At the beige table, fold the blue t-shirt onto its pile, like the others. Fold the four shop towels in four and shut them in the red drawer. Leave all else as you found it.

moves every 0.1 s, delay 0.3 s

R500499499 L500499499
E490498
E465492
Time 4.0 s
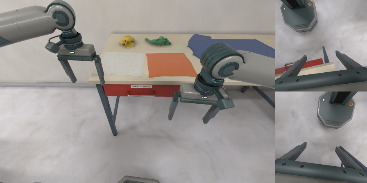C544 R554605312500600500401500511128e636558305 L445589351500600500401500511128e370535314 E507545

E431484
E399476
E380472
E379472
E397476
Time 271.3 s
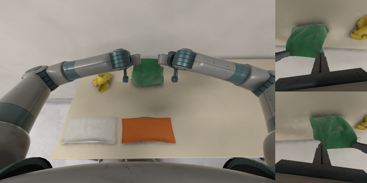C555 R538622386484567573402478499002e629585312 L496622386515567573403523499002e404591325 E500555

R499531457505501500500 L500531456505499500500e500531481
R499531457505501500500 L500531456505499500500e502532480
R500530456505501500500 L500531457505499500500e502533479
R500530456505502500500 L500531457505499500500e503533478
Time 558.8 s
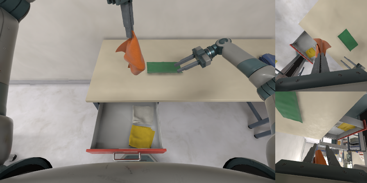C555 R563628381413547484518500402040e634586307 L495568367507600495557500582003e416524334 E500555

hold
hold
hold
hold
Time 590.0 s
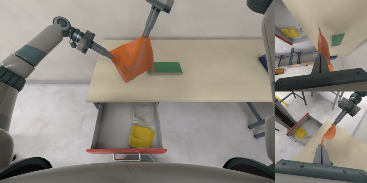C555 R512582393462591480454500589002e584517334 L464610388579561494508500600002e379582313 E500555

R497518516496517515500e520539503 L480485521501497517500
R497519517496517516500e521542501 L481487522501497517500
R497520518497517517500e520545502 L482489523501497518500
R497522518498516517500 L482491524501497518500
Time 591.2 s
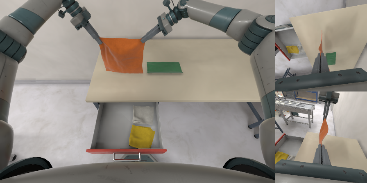C555 R509599408422563499498500600002e602549334 L447601408542591500500500600002e392557327 E500555

hold
hold
hold
L501498498
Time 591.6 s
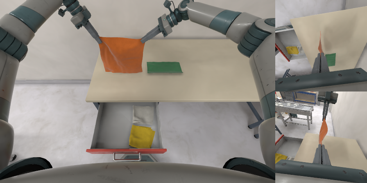C555 R509599409421561500500500600002e603551334 L447601408541591500499500600002e394555328 E500555

R499499498
hold
hold
hold
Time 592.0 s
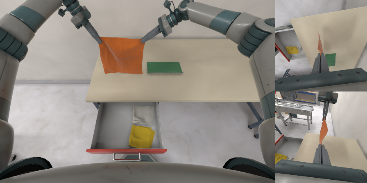C555 R509599409421561500500500600002e604551333 L447601408541591500499500600002e394555328 E500555

hold
hold
hold
hold
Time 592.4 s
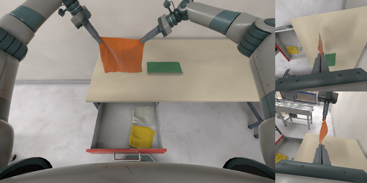C555 R508599409421561500500500600002e603551334 L447601408541591500499500600002e394555328 E500555

hold
hold
hold
hold
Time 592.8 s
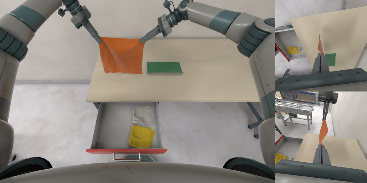C555 R508599409421561500500500600002e603551334 L447601408541591500499500600002e393555328 E500555

hold
R501501498 L500504498
R502505498 L500509498
R503511497 L500516497
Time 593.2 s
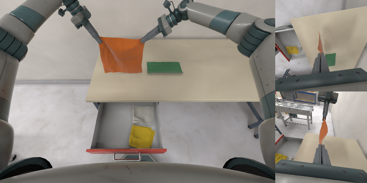C555 R508599409421561500500500600002e603551334 L447601408541591500499500600002e393555328 E500555

R504516495 L500521495501500500500
R504520488501500499500 L500525488502500500500
R503523480502500499500 L499526480503500500500
R501524471504500500500 L500526471504500500500
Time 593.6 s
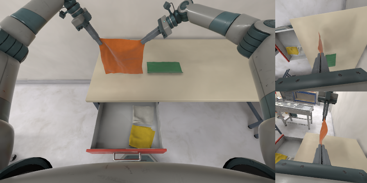C555 R509601408421561500500500600002e604552334 L447604408541591500500500600002e393557328 E500555

R501524465506500500500 L500524465505500499500e466520475
R500523462507500500500 L500523462506500499500
R501522462508500500500e528508484 L500523462507501499500
R500523463507500500500e525507485 L500523463507501499500
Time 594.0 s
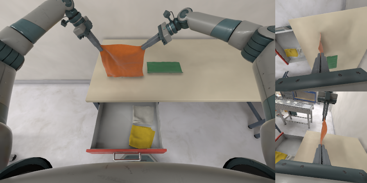C555 R510609403422562501500498600002e608555331 L447612403540591503499497600002e387563324 E500555

R501524464507499501500e522508486 L501525464507501500500
R501526465506499501500e519510487 L501526465506500500500
R501527466505499501500e516512488 L501526466506500500500
R501528466504500500500e514512489 L500527466
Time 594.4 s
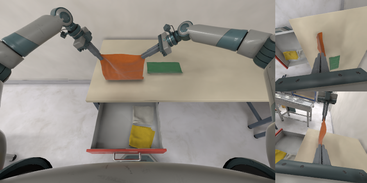C555 R510616392422562507500489599002e618558326 L447620392541591510500489599002e375568315 E500555

R500528466503500500500e512512490 L500528466503500499500
R500529467 L500529467
R500528467 L500529467
R500529468 L501529468
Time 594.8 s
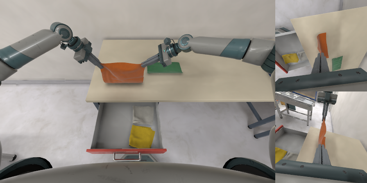C555 R510625382421561509500484599002e625560322 L447628382540590515500483599002e367573306 E500555

R501528468 L501528468
R500527470 L501526471
R501523474 L500523474
R500518479 L500518480
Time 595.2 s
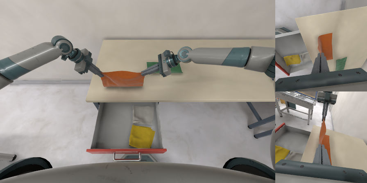C555 R510634373421561510500483599002e628563319 L447638372541590516500483598002e363577299 E500555

R501513485 L500514485
R500508490 L500508490
hold
hold
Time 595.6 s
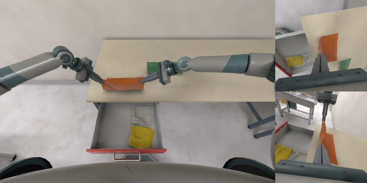C554 R510641365421561510500483599002e630566318 L447645365541590516500483598002e360580294 E500555

hold
R500499499501500500500
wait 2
R501499502499500500500 L501499503499500500500
R501499506497500500500 L501499507497500501500
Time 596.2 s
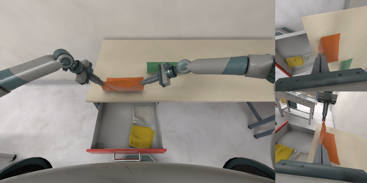C555 R510643364421561510499483599002e630567317 L447647364541590516500483599002e359581292 E500555

R502500513494500500500 L501499513494500501500
R502500519492500500500 L501500519492500501500
R503501524490500500500 L501501524490500501500
R502503527490501500500 L501503527490500500500
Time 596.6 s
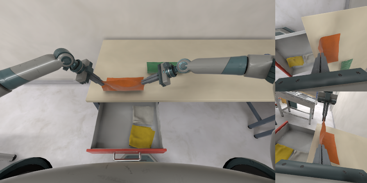C554 R510643365421561509499484599002e630568317 L447647365541590514500485599002e360581293 E500555

R501507527490501500500 L501506527490500500500
R501513526491501500500e475517513 L501512526491500500500
R500519524492500500500e473518513 L501519524492500501500
R500524523493501500500 L500524523493500501500e531508525
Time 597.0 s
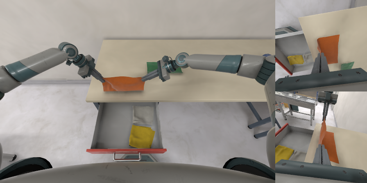C555 R511644372421562503499495600002e626572319 L447647372541591505500495600002e366582301 E500555

R500526522493501500500 L500526523494499501500e531508524
R500526523494501500500 L500526523494499501500
R500526523494500500500 L500526523494499500500
R500525523494500500500 L500525523494500500500
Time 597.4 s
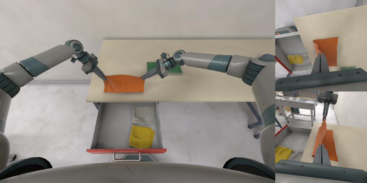C555 R511650380421562498500504600002e619577322 L447653380541591496500504600002e374584309 E500555

R500525522493500500500 L500526522494500501500
R500524521493501500500 L501525521494500501500
R500523518494501500500 L501523518494500501500
R500520516494501500500 L501521515494500501500
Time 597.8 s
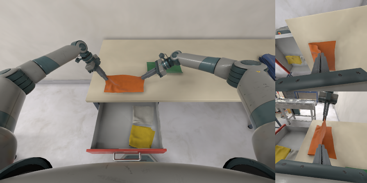C555 R511658387421561493499511599002e609583325 L447661387541591490500511599002e384586315 E500555

R500517511 L501516511
R500512508496500500500 L501512508497500501500
R500507504e473511503
Re481509502
